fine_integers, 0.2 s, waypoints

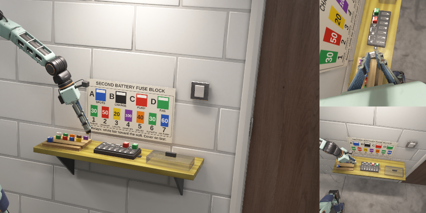R 326 -419 843, 9 -44 -89, -98 -20 0, 20. Base. Camera -1355 -839 1355, 97 6 -23, 8 -100 6
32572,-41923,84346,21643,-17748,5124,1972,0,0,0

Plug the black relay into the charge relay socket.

32522,-43767,84346,23237,-16032,5505,0,-2,7,0
